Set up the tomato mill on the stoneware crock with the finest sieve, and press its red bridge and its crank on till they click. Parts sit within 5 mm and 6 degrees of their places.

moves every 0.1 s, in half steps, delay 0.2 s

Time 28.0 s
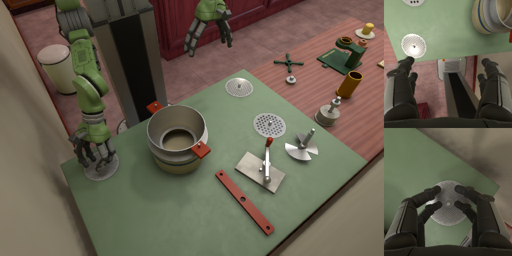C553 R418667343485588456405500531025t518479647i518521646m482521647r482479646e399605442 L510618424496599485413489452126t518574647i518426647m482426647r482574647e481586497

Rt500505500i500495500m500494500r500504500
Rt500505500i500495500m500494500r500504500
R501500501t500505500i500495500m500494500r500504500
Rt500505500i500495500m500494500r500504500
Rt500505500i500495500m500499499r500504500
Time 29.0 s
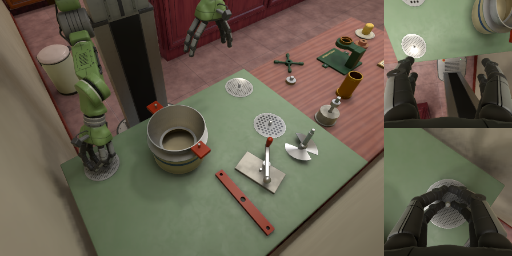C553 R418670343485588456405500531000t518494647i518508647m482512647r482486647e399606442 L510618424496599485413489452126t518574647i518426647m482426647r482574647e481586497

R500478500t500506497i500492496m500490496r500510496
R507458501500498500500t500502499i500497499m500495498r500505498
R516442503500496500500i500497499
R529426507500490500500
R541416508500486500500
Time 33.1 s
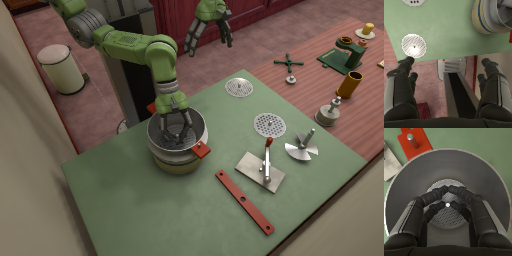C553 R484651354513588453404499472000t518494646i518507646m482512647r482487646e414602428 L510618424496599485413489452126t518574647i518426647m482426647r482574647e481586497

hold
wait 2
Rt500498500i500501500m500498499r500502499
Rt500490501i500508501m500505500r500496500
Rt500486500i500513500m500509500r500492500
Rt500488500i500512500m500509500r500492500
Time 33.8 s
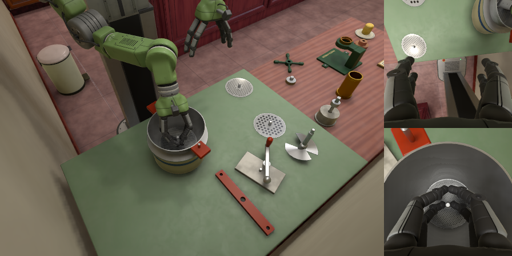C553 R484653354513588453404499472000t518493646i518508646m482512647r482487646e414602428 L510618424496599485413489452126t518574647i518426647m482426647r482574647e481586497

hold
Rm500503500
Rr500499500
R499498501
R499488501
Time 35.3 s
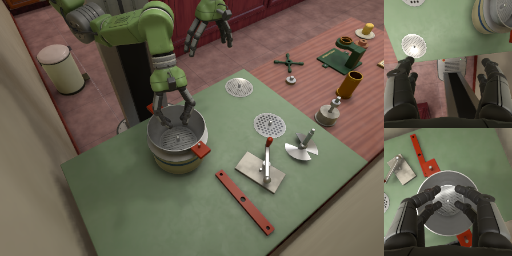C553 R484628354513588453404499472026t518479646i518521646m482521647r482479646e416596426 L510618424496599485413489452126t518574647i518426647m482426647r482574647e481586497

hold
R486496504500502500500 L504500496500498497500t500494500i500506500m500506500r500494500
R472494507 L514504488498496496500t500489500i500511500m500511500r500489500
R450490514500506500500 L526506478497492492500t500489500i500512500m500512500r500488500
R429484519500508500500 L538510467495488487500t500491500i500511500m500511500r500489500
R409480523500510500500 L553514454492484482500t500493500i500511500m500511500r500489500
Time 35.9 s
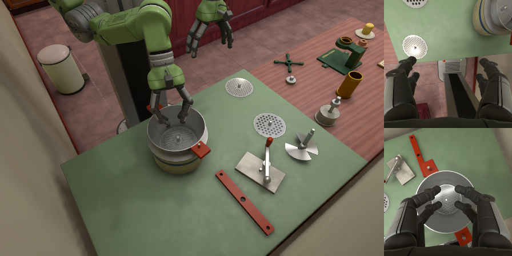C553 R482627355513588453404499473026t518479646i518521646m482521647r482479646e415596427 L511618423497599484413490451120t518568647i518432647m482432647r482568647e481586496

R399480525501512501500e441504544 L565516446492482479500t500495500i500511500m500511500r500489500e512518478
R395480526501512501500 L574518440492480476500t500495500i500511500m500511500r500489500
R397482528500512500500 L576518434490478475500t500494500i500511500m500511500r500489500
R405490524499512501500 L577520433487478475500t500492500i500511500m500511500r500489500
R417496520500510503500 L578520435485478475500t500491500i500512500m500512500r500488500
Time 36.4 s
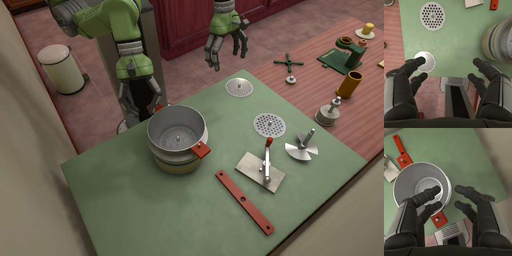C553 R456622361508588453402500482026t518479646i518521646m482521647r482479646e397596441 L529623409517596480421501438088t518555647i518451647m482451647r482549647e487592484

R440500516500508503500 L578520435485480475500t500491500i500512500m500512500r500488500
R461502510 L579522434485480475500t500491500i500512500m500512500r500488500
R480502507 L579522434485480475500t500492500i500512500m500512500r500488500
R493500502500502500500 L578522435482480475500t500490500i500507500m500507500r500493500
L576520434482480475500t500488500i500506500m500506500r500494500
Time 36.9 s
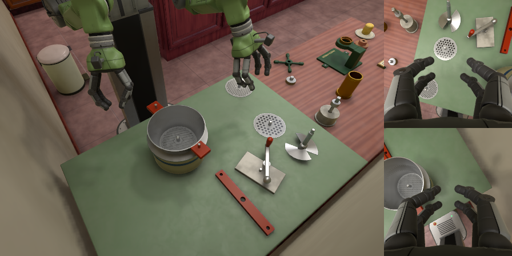C553 R441621365505588452401499488026t518479646i518521646m482521647r482479646e390595449 L548628393538589475434507425060t518543647i518467647m482467647r482533647e492597474

L576520434482482475500t500488500i500504500m500504500r500496500
L578520435480482477500t500496499i500507498m500507498r500493498
L578522435479484476500t500485495i500524491m500524491r500476491
L576520437479484476500t500496500i500501500m500501500r500499500
L571520440480486477500t500489498i500511497m500511497r500489497
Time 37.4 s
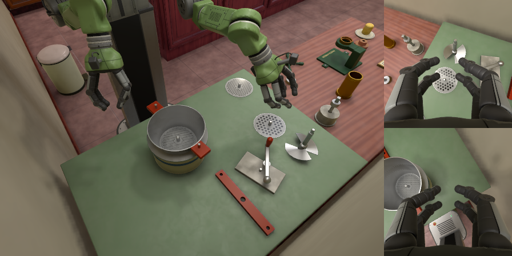C553 R440622365505588452401499489026t518479646i518521646m482521647r482479646e390595449 L569633375559575472450507414035t518527647i518477647m482477647r482523647e498599461

L561516450482488481500t500503502i500488504m500488504r500512504
L549514461487490485500
L533508473490494491500
L519504485493498493500
L508502494
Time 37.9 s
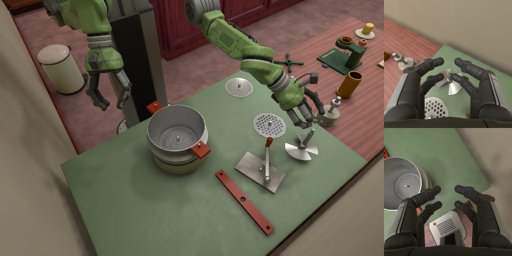C553 R440622365505588452401499489026t518479646i518521646m482521647r482479646e390595450 L588638359576558470463502407026t518522646i518480646m482480646r482520646e506596447

hold
hold
hold
hold
hold
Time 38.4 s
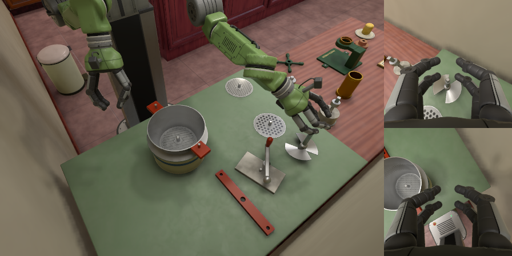C553 R440621365505588452401499489026t518479646i518521646m482521647r482479646e390595450 L590639358577556469463500407029t518523646i518477646m482477646r482523646e507596446

L500498503
L499496504500498500500
L499496504
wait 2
L500506500
L500514500
L500526500499502499500
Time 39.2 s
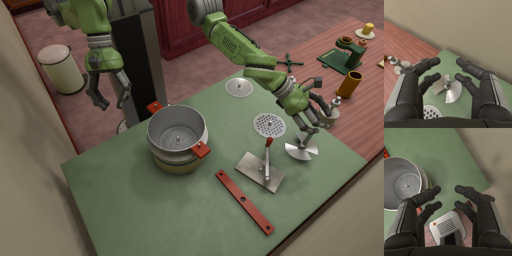C553 R440621365505588452401499489026t518479646i518521646m482521647r482479646e390595450 L590638358577556470464500407029t518523646i518477646m482477646r482523646e507596446

L499536501
L499542501
L499540501t500498500i500502500m500502500r500498500
L499530501t500495500i500505500m500505500r500495500
L499520501
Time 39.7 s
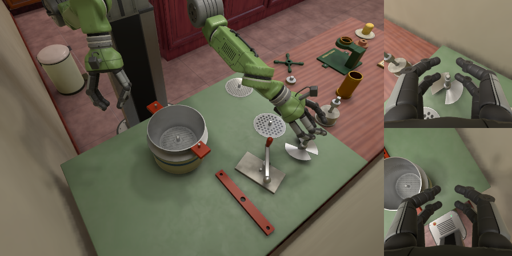C553 R440621365505588452401499489026t518479646i518521646m482521647r482479646e390595450 L590647358577556469463500407029t518523646i518477646m482477646r482523646e507597445

Lt500495500i500505500m500505500r500495500
Lt500495500i500505500m500505500r500495500
Li500505500m500505500r500495500
Lt500495500i500505500m500505500r500495500
Lt500496500i500505500m500505500r500495500
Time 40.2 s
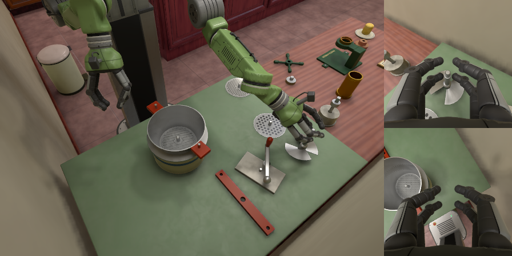C553 R440621365505588452401499489026t518479646i518521646m482521647r482479646e390595450 L590651358577556469463500407013t518514646i518485647m482485647r482515647e508597444

Lt500498500i500503499m500504499r500497499
Lt500497498i500507497m500508496r500492496
Lt500496497i500507496m500509495r500491495
Lt500497498m500509496r500491496
L499488501
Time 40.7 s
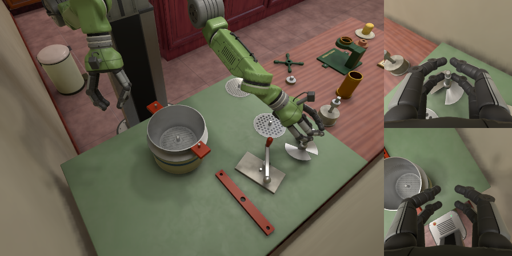C553 R440622365505588452401499489026t518479646i518521646m482521647r482479646e390595450 L590651358577556469463500407002t518510645i518492645m482487646r482513646e508597444

L497476503
L487458502500504500500i500501500
L472446501500508500500
L451438504500514500500
L432438503500520500500
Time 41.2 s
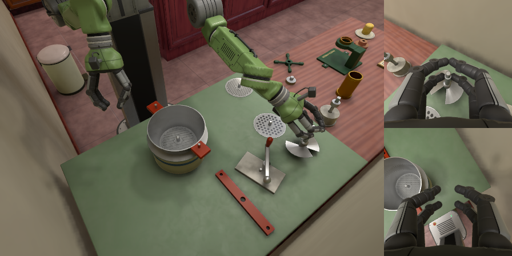C553 R440622365504588452401499489026t518479646i518521646m482521647r482479646e390595450 L587644358576556467460500408000t518508644i518494644m482487646r482513646e505598447

L417440503500524500500
L408442500499526499500
L405444500499528499500
L405446500500528500500
R500500503 L405446500500528500500
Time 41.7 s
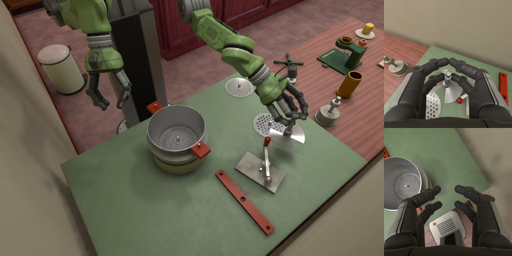C553 R440621365505588452401499489026t518479646i518521646m482521647r482479646e390595450 L568630358569555453444500417000t518508644i518494644m482487646r482513646e498601457

L404444502500530500500
L404444502500530500500
L405444500500530500500
L405446500500528500500
L402450500500528500500
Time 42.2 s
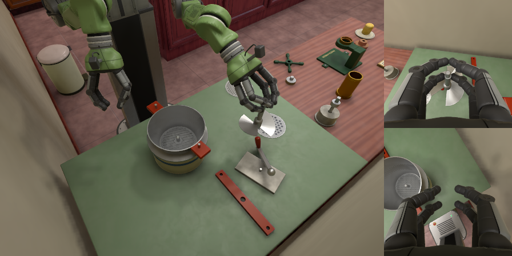C553 R440622365505588452401499489026t518479646i518521646m482521647r482479646e390595449 L541615357553555436423500436000t518508644i518494644m482487646r482513646e490601469

L400458501500530500500
L398468499500530500500
L397480501500530500500
L393492502501528501500
L391498501501528501500
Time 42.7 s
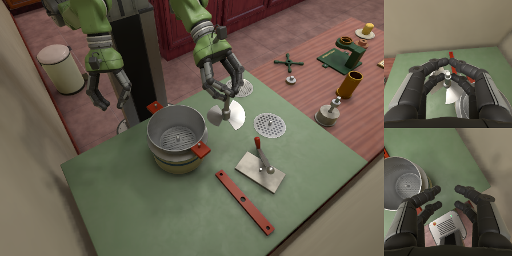C553 R440622365505588452401499489026t518479646i518521646m482521647r482479646e390595449 L517605357537555425410501456000t518508644i518494644m482487646r482513646e487600474

L392500500499528501500
L404512502499526501500
L421526501500522500500
L446546503500516500500
L469564501500510500500
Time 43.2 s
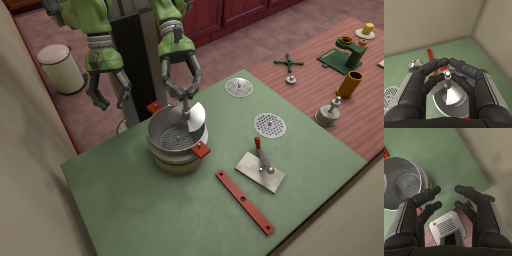C553 R440622365505588452401499489026t518479646i518521646m482521647r482479646e390595449 L488607357517556419402501480000t518508644i518494644m482487646r482513646e484601479

L487572502
L496568502
L499550501499502501500
L500532503
L500514503
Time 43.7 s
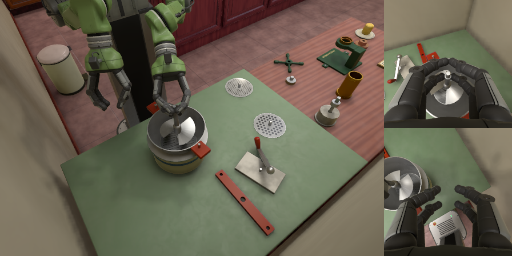C553 R440622365505588452401499489026t518479646i518521646m482521647r482479646e390595449 L484623356514556418401501484000t518508644i518494644m482487646r482513646e484604482

hold
hold
hold
hold
hold
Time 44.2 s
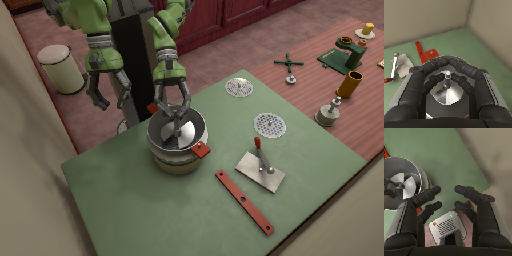C553 R440622365505588452401499489026t518479646i518521646m482521647r482479646e390595449 L484626356513556418401500485000t518508644i518494644m482487646r482513646e485605483

hold
hold
hold
hold
hold
hold
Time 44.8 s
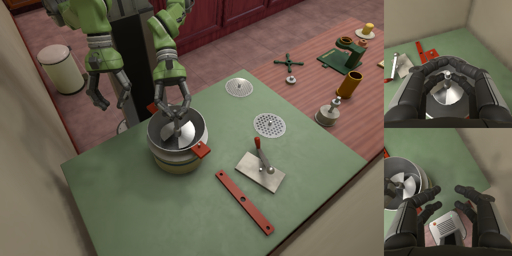C553 R440622365505588452401499489026t518479646i518521646m482521647r482479646e390595449 L484626356513556418401500485000t518508644i518494644m482487646r482513646e485605483

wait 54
L500500500
L500502497501500501500
L498506496
L498512496501500501500
L500518500
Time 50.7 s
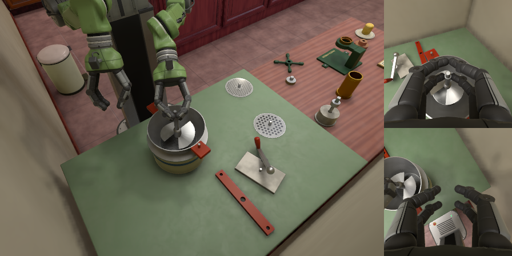C553 R440622365505588452401499489026t518479646i518521646m482521647r482479646e390595449 L484626356513556418401500485000t518508644i518494644m482487646r482513646e485605483

L501518501
L500518503
L499518501
L499514501
L499510501
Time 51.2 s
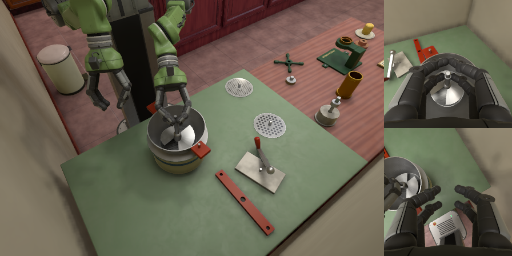C553 R440622365505588452401499489026t518479646i518521646m482521647r482479646e390595449 L484631355512557418401500485000t518508644i518494644m482487646r482513646e485606482

hold
L500500503
hold
hold
hold
hold
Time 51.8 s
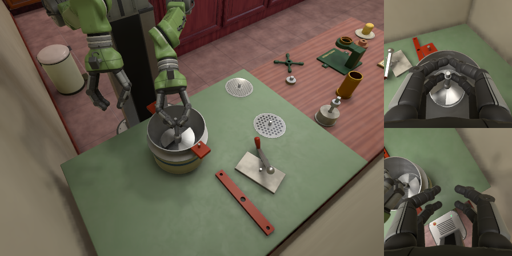C553 R440622365505588452401499489026t518479646i518521646m482521647r482479646e390595449 L484633355512557418401499485000t518508644i518494644m482487646r482513646e485606483

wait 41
Lm500508497r500492497
Lt500503500i500497500m500504498r500496498
Lt500510502i500489502m500496500r500504500
Lt500514502i500484503m500490501r500510501
Lm500490501r500510501
hold
Lr500503500
Li500498500m500499500
hold
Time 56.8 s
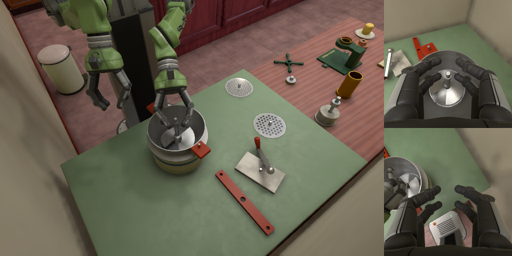C553 R440622365505588452401499489026t518479646i518521646m482521647r482479646e390595449 L484633355512557418401499485028t518523646i518478647m482477647r482523647e485606483

L499490501
L499480501
L500460503
L500446503
L499446501
L499460501
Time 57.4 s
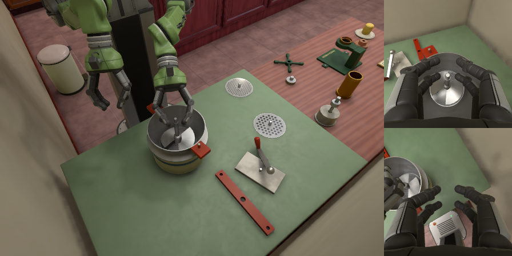C553 R440622365505588452401499489026t518479646i518521646m482521647r482479646e390595449 L484628355512556418401499485030t518523646i518477647m482477647r482523646e485605482

L501478501
L501492501
hold
hold
B503500499
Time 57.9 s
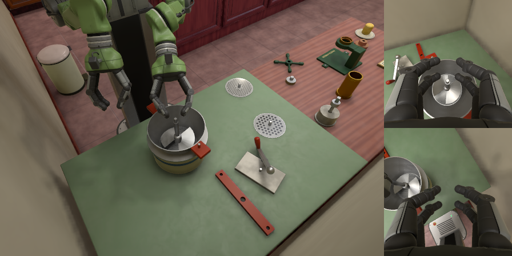C553 R440622365505588452401499489026t518479646i518521646m482521647r482479646e390595449 L484621355512557418401499485030t518523646i518477647m482477647r482523646e484604481

B512501495
B525502490
B537504485
B547504481
B553504478
B555504477
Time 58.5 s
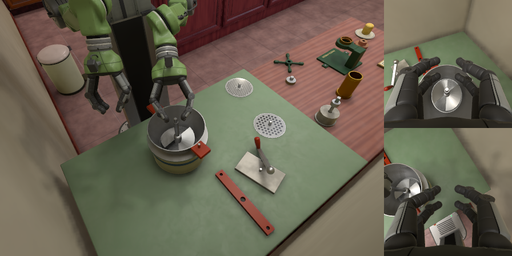C553 R441621359504587451400500492026t518479646i518521646m482521647r482479646e394595443 L485620348511556418401500487030t518523646i518477647m482477647r482523646e490604472

B553505478
B548504480
B540503483
B529502488
B516502493
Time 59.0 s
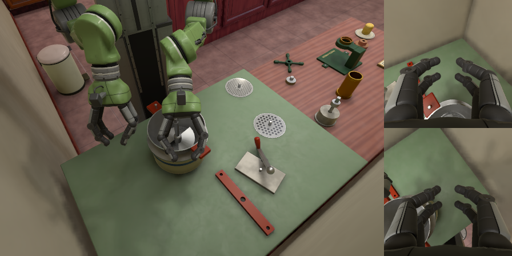C553 R449622332499588452400499500026t518479646i518521646m482521647r482479646e409595421 L491621317503557418400499496030t518523646i518477647m482477647r482523646e506604441

hold
hold
hold
Le498506490
hold
